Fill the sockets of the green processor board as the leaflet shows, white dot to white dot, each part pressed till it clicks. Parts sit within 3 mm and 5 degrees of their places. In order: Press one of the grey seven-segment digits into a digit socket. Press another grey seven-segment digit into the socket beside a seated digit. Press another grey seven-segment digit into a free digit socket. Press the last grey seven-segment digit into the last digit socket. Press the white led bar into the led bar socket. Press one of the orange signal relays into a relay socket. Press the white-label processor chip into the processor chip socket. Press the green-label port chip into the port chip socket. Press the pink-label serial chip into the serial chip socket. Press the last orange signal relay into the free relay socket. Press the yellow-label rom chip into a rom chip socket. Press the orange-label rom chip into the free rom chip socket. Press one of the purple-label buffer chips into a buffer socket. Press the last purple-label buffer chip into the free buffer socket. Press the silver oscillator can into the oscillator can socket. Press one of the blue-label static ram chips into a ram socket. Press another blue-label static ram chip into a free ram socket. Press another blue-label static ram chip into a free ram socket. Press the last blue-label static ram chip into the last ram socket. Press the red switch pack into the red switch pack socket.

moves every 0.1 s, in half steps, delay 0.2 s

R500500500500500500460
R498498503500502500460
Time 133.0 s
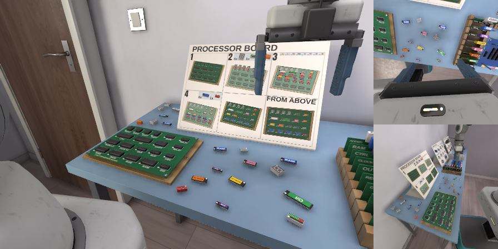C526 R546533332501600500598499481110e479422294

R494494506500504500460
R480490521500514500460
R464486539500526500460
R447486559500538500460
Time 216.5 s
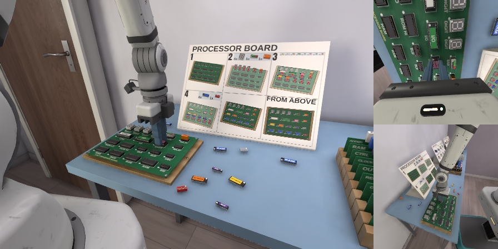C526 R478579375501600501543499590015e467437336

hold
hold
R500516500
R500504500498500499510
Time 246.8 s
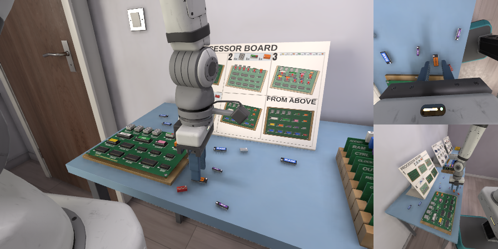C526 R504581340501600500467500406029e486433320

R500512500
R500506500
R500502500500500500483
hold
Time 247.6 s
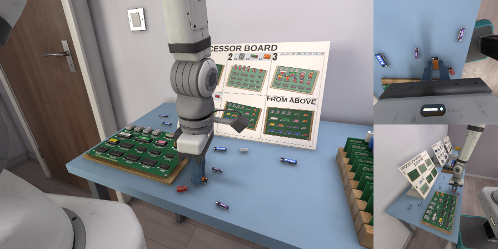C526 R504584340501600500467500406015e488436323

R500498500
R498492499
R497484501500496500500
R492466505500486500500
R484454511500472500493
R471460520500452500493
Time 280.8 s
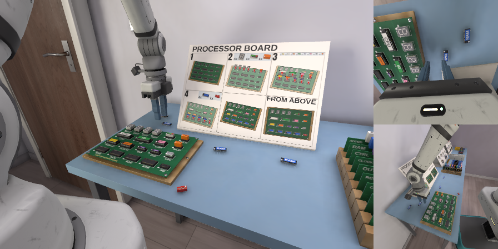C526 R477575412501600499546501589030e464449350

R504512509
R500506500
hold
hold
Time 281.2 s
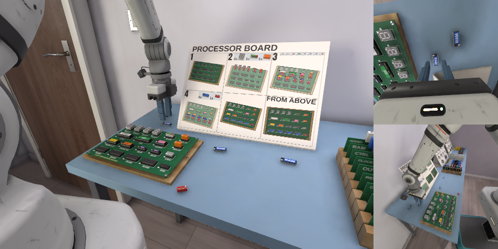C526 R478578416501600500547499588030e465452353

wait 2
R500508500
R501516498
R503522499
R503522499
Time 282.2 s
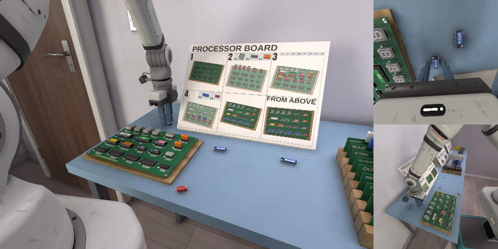C526 R479583416501600500547499588030e466456356

hold
hold
hold
hold
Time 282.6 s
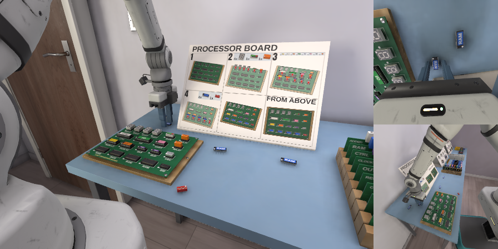C526 R479584416501600500547499588024e466456356

hold
R500498500
R498492499
R498482496
R488464485
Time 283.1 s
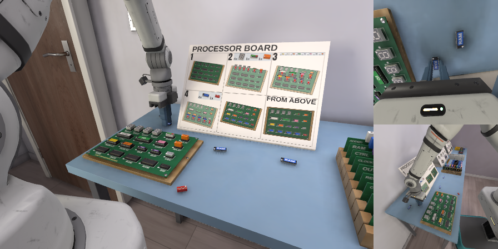C526 R479584416501600500547499588015e466456356

R473448472500498500493
R452448449500498500493
R434460428500498500493
R421478416
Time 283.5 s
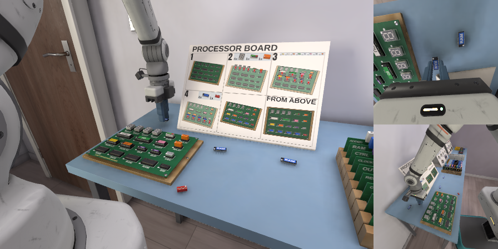C526 R474575412501600500546499589015e462447348

R415490410499498502500
R414498407
R416500408499496502500
R418504412
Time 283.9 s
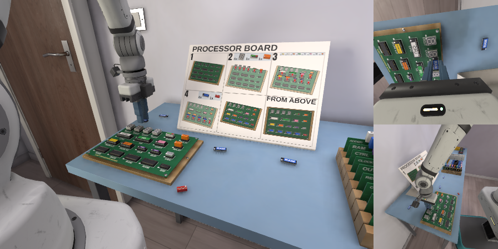C526 R459571396501600501546499589015e455439340

R425510420498498499500
R442518438
R460526459
R479522480
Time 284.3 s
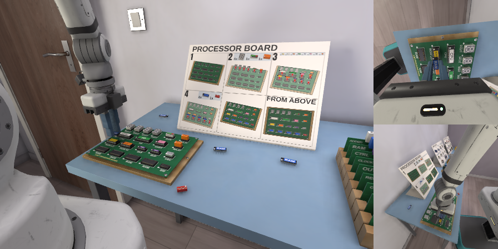C526 R440573375501600500544499590015e443433332

R493514493
hold
hold
hold
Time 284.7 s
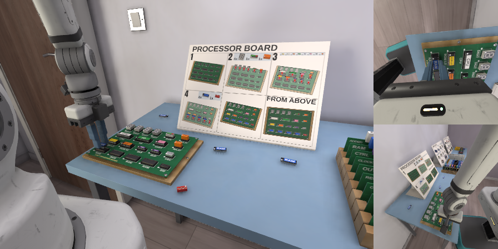C526 R436577371501600500544500590015e441434333

hold
R500500500
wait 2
R500502500
R498506499
R497508501
R497506501
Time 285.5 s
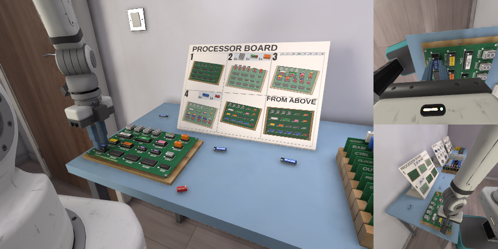C526 R436578371501600500544500590015e441434334

R499506502
R499506502
hold
R500504500
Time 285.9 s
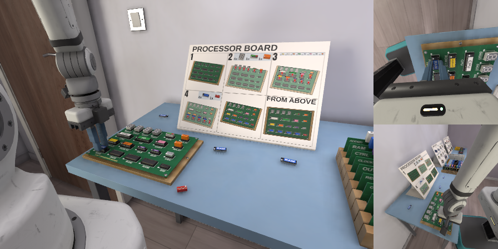C526 R436579371501600500544500590015e441435335

hold
hold
R501512498
R501518498
R501526498
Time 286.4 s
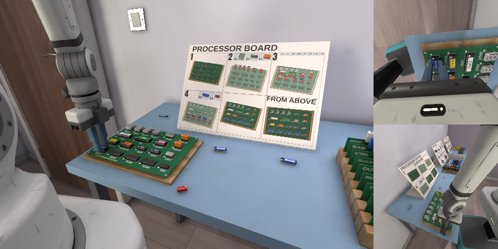C526 R436579371501600500544499590015e441435335

R500530500
R500532500
hold
R500530500500500500500
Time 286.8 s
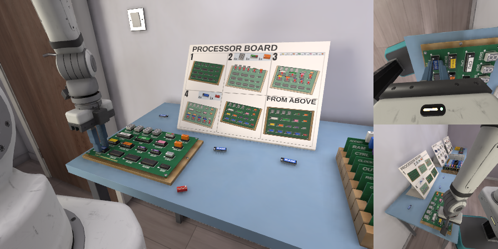C526 R436580371501600500544499590015e441436336

hold
hold
R500516500
R500504500498500499511
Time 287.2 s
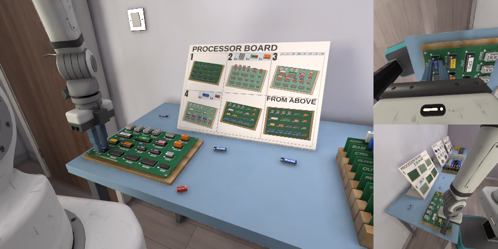C526 R436580371500600501544499590015e441436336

R500500500
hold
hold
hold
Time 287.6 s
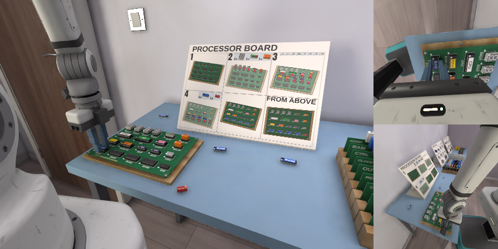C526 R436580371501600500544500590026e441436336

R503492499
R506484499
R520472498500498500500
R540466499500496500504
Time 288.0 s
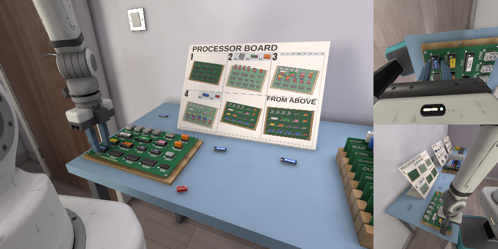C526 R436578371501600500544500590026e441435334

R571472499500494500500
R595486498500492500500
R612496498500492500500
R619500498500492500500
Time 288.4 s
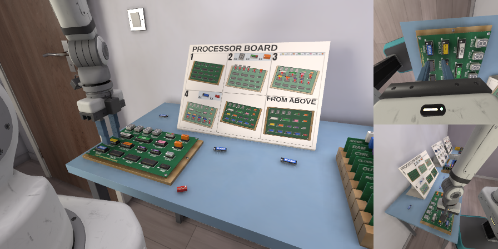C526 R450572371501600500540500592030e450431329

R621500498500490500500
R623500496498490499500
R621500498499490497500
R621502498501490498500
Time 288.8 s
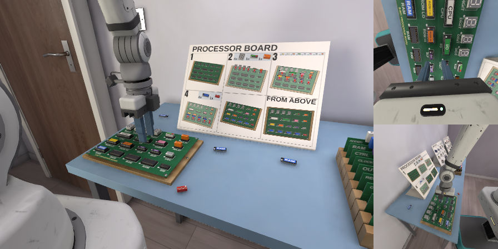C526 R473572371500600500534500594030e461431329

R621502498500490500500
R621502498498490499500
R614506498499492497500
R603512498501492498500
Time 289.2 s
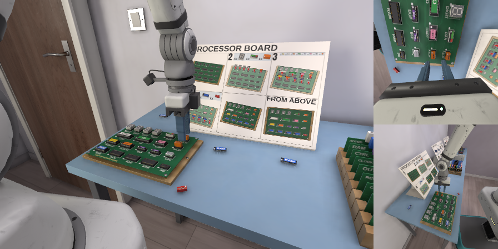C526 R499572370500600500527500596030e475434328

R578520499
R551526501500496500500
R525520501
R509512501
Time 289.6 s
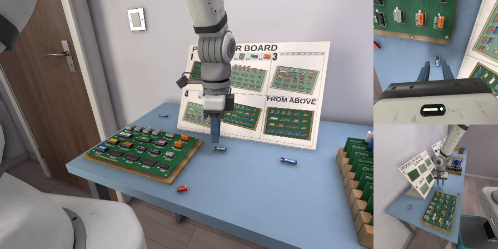C526 R518575369500600500522500597030e487439329

hold
R500502500
hold
hold
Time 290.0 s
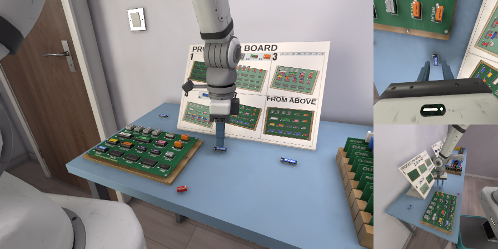C526 R521578370500600500521500598030e490441330

hold
R500508500
R501516498500502500500
R501522498
R501522498
R501520498
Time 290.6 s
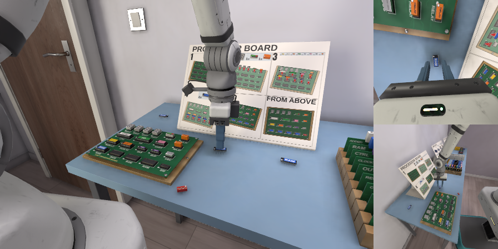C526 R521581369500600500522500597030e491443332

R500514500
R500506500
R500502500500500500483
hold
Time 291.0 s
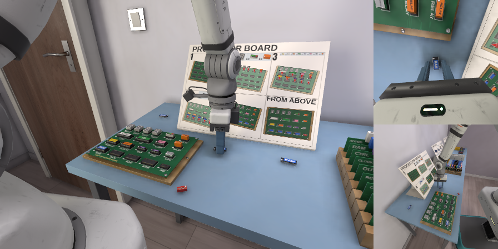C526 R521584369500600500522500597030e493445333

hold
hold
R500498500
R500492500
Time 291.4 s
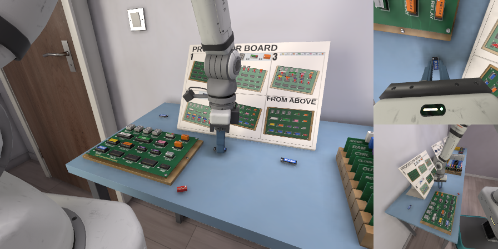C526 R521584369500600500522500597015e493445333

R496484500
R482466498500502500500
R463450498500504500493
R434448497501506498493
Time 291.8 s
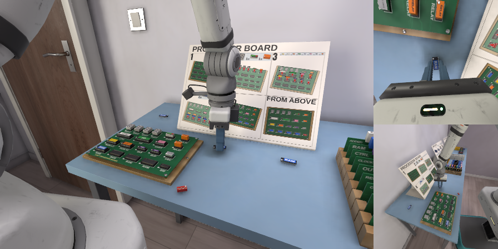C526 R519580369500600500523500597015e490442331

R407458494500508500493
R389476493500510500500
R382490493500510500500
R378498492499510502500
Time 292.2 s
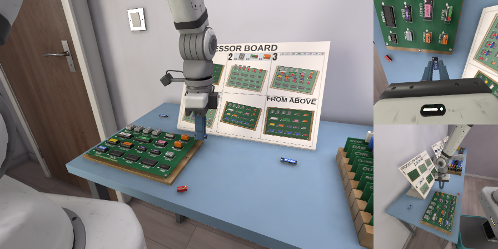C526 R501572368501600500529500596015e477434327

R376500491499510502500
R376500491500510500500
R378500492500510500500
R383506491501510503500
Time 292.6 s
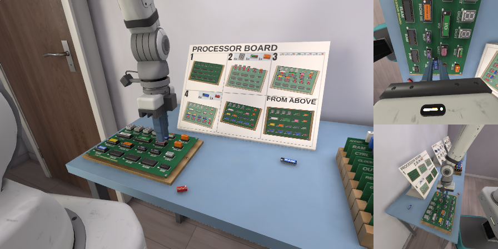C526 R475571367502600500536499593015e463430326

R394512493501510503500
R419520494499508502500
R446526497
R472522499502502501500
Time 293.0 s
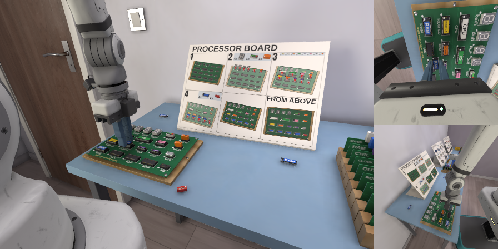C526 R453574365501600500542500591015e451430328

R490512501502502501500
hold
hold
hold
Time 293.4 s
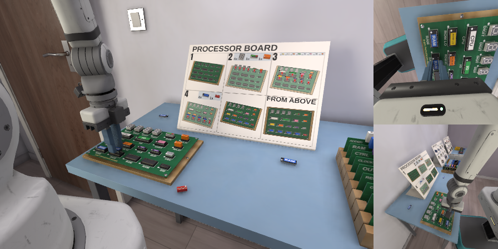C526 R449577365501600500543500590015e449432331

R500500500
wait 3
R500504500
R500506500
R497508501
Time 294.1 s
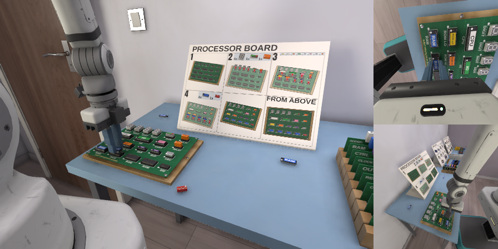C526 R449577365501600500543500590015e449432331

R496506502
R496506502
R497506501
R500506500
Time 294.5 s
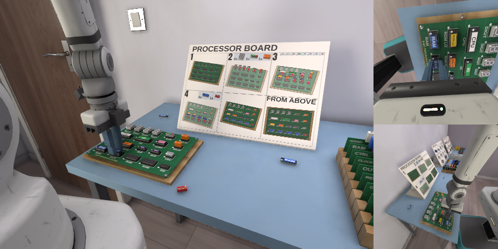C526 R448579365501600500543499590015e449433333

hold
R500504500
hold
hold
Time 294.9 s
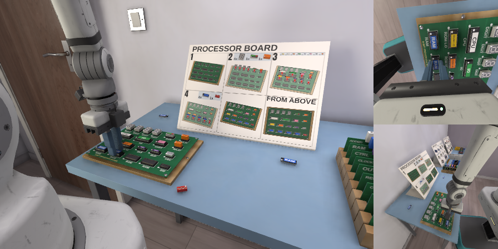C526 R448579365500600500543500590015e449433333

R500512500
R501518498
R501526498
R501530498
R500530500
hold
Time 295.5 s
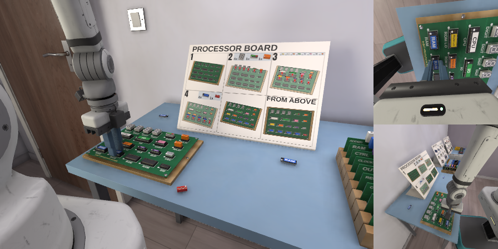C526 R449580365500600501543499590015e449434334

hold
R500516500
R500504500498500499511
R500502500
R500500500
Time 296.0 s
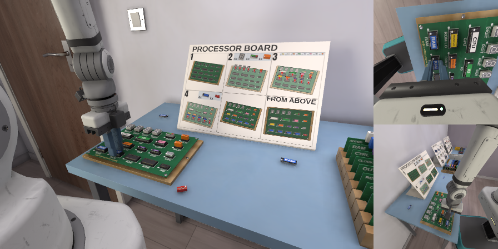C526 R449580365501600500543499590015e449434334

hold
hold
R501492498
R506484499
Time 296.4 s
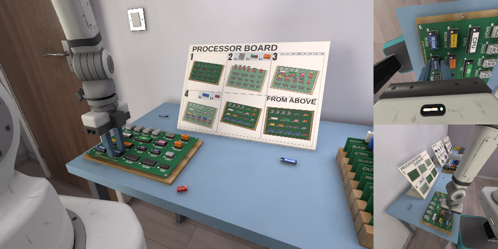C526 R448580365501600500543500590026e449434334

R523472498
R543464496500502500504
R574472491
R596486489
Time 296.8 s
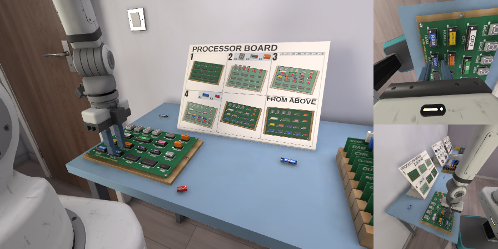C526 R450576365501600500543500590026e450432330

R613498488
R621500488500500500500
R622500486
R623500484
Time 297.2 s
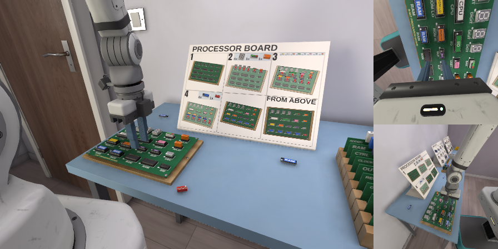C526 R473573362500600500544500590030e464430325

R624502485
R623502487
R623500487
R623500487
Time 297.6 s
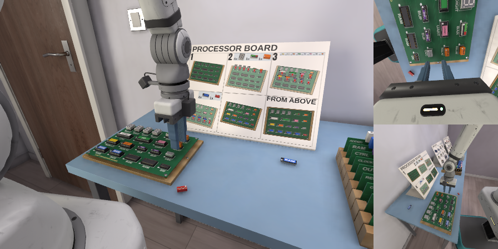C526 R496572360500600500544500590030e475431323

R623502484
R623502484498502499500
R623502487
R622502489
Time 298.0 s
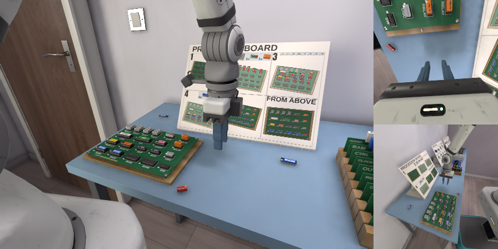C526 R525572356500600500544500590030e492436320

R616506487
R604512487
R579520490
R553526495
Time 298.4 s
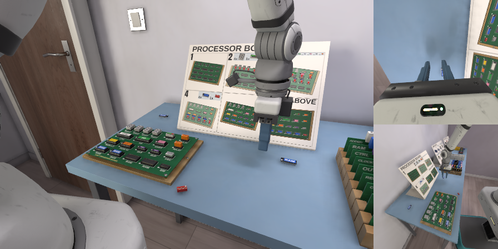C526 R551573353500600499545501589030e505444319

R527522498
R510512499
R501504498
hold
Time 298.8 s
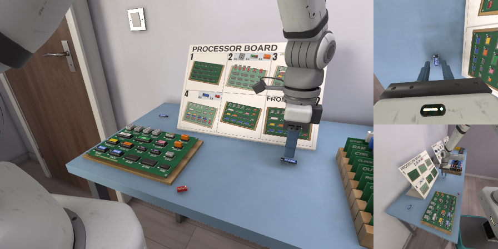C526 R560578352500600499545501589030e511448319

hold
hold
hold
R500508500
R502516501502502501500
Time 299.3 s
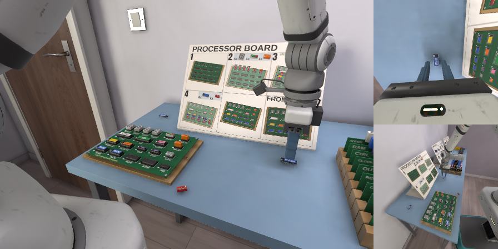C526 R561578352501600499545500589030e511449319

R503522499
R503524499500502500500
R500520500
R500512500
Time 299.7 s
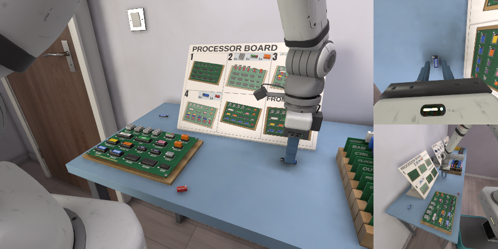C526 R561582352500600500546500589030e513451320

R500506500
R500502500500500500483
hold
hold
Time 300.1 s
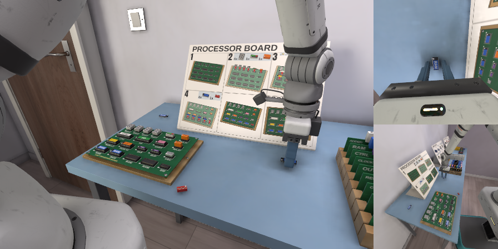C526 R561584352500600500546500589030e514452321

hold
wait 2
R500498500
R500492500
R496484500
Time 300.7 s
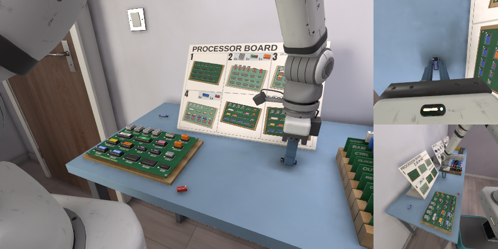C526 R561584352500600500546500589015e514452321

R480468502
R460454504500500500493
R430458503500500500493
R404472507500498500493
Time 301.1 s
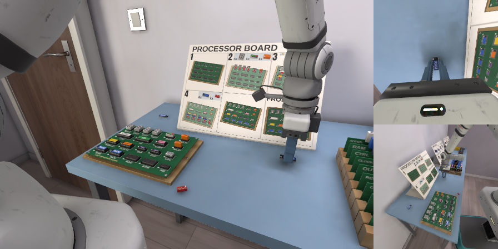C526 R558579352500600500546500589015e509447319

R387486508
R380494508
R378500507
R378500507
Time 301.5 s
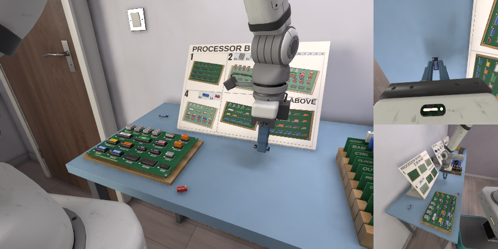C526 R540574354501600500545500589015e499440319

R377500509500498500500
R377498509
R375500508
R375500508501498503500
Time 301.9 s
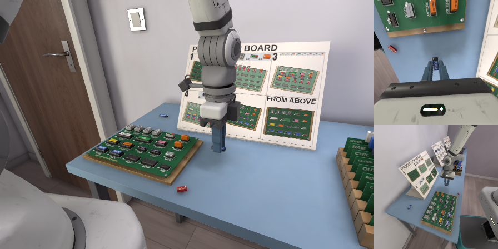C526 R514574355501600500545500589015e485434322

R377500509
R379500510
R384502508
R394506507
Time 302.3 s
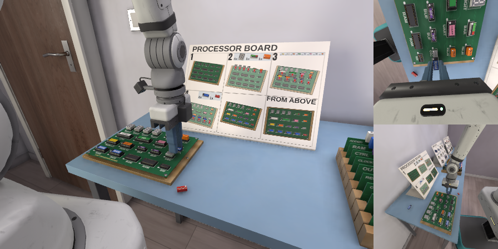C526 R487574357501600500544500590015e471430324

R419510506
R446514504500498500500
R472512504
R489508503
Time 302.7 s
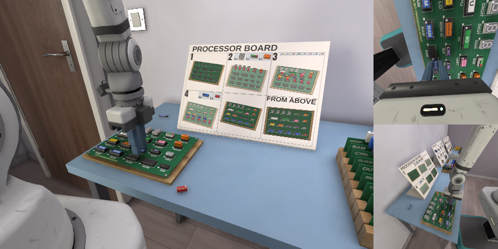C526 R464576358501600500544500590015e457430327

hold
hold
hold
hold
